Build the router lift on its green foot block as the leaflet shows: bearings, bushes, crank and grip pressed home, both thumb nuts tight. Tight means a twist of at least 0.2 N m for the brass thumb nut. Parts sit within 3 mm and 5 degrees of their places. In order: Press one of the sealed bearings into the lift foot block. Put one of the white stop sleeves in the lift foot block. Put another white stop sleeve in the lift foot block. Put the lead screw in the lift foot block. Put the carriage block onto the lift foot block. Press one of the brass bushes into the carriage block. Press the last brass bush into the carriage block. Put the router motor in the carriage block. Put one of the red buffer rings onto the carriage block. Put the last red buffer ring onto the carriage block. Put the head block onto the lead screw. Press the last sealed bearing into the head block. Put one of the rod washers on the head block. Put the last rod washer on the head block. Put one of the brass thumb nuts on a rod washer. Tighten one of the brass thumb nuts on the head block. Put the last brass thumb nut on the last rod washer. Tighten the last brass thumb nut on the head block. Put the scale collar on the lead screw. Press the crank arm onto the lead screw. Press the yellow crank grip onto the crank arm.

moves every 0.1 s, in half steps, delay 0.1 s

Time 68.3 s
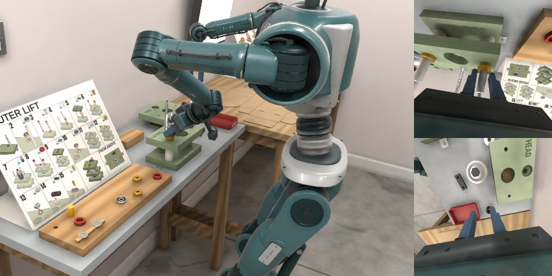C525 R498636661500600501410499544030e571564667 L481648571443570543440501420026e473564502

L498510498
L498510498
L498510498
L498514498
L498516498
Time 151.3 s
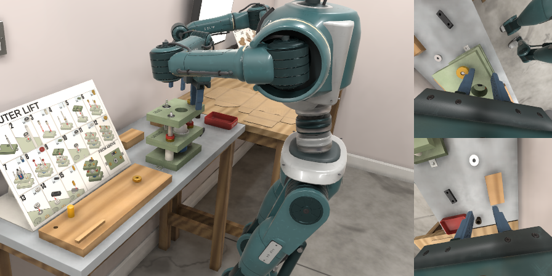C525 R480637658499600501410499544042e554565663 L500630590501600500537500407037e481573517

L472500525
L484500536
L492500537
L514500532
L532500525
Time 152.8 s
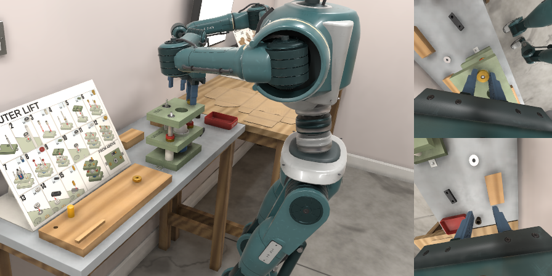C525 R480637658499600501410499544042e554565663 L497630600500600500538500407026e486572525

L500500498500504500500
L500500498500528500500
L500500500500550500500
L500500500500548500490
L500500500500480500500
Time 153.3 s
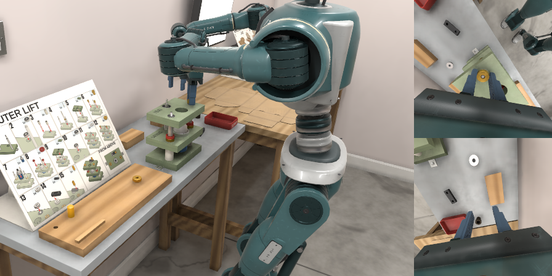C525 R480637658499600501410499544042e554565663 L497630599500600501516501401026e486572525

hold
hold
hold
hold
L500500500500514500500
L500500500500524500500
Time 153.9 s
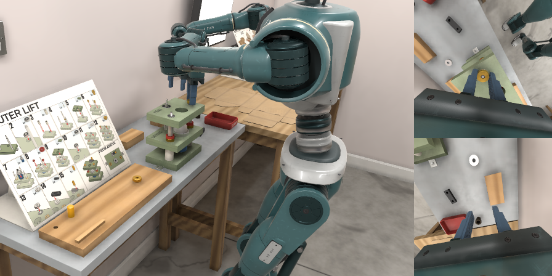C525 R480637658499600501410499544042e554565663 L497630599500600501529500404025e486572525

L500500500500520500500
hold
hold
L500500500500502500515
L500500500500502500512
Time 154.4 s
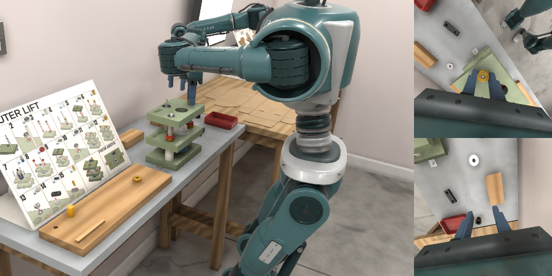C525 R480637658499600501410499544042e554565663 L497630599501600501519500402025e486571525

hold
hold
L500496500
L500476498
L497456493500496500500
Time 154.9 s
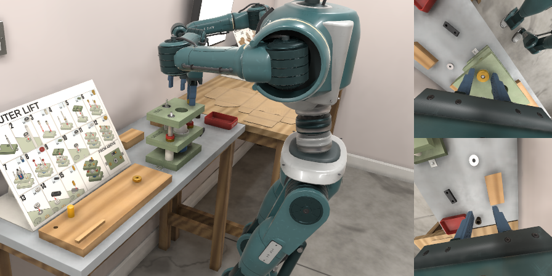C525 R480637658499600501410499544042e554565663 L497630599501600501518500402037e486571525

L481456472500482500500
L464470446500470500500
L451484424500464500500
L449496412500462500500
L451502410500462500500
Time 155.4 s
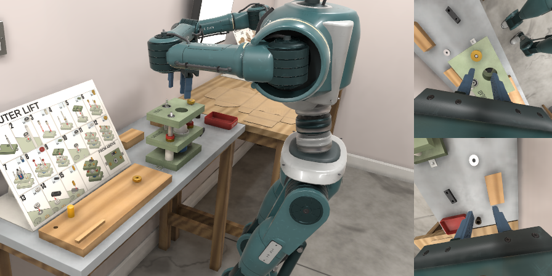C525 R480637658499600501410499544042e554565663 L490621589500600501536501407037e479567515

L451506410500462500500e472514408
L451514410498462498500
L451524410498462498500
L455540415498462500500
L458554420500464500500
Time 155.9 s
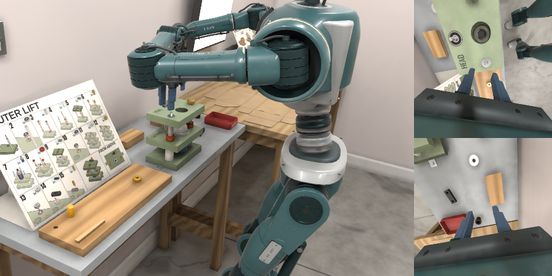C525 R480637658499600501410499544042e554565663 L477624565500600501566501425037e472570490

L463568425500466500500
L466576429500468500500
L469582434498468500500
L470586437498470500500
L472586439500472500500
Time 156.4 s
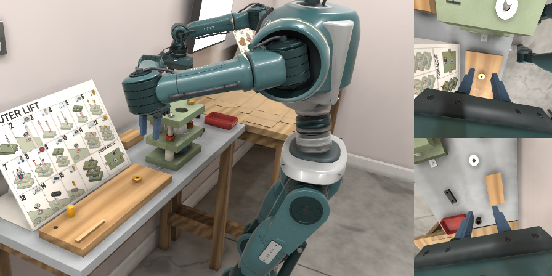C525 R480637658499600501410499544042e554565663 L467642545500600501587500450037e473579471

L473578443500472500500
L479562455500478502500
L488540471500486502500
L495520485
L497506495500498500500
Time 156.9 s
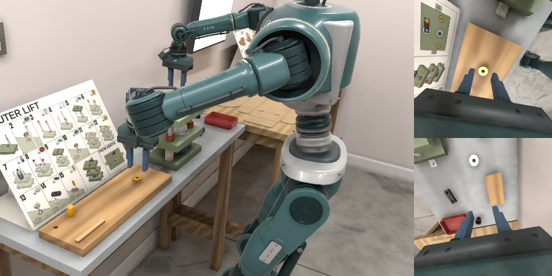C525 R480637658499600501410499544042e554565663 L462661532500600500595500470037e477586462

hold
L500498502
hold
hold
hold
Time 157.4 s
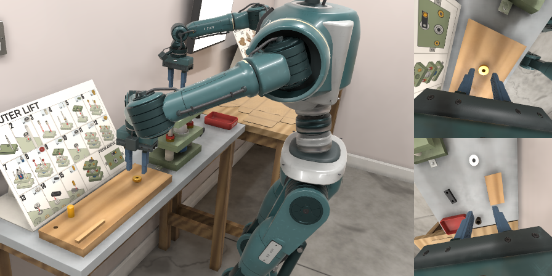C525 R480637658499600501410499544042e554565663 L461661532500600500596500471037e478586462

L500498502
hold
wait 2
L502514498
L503526496502498500500
L503530496
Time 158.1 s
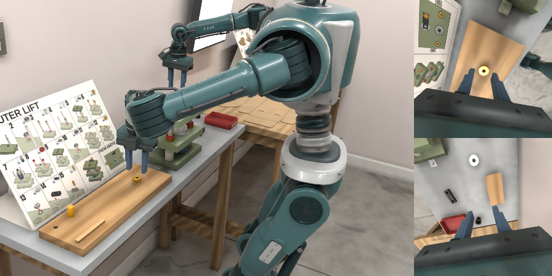C525 R480637658499600501410499544042e554565663 L461662532500600500596500471037e478586462

L500528498
L502522500
L500518500
hold
L500504498
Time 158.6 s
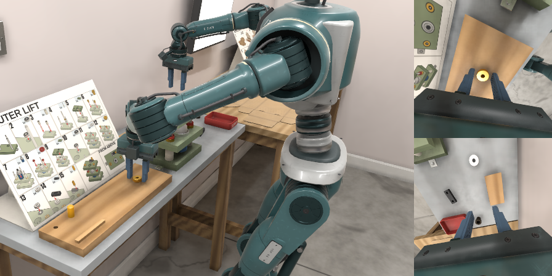C525 R480637658499600501410499544042e554565663 L462669532500600501596501471037e479590463

hold
L500500500500500500463
hold
hold
hold
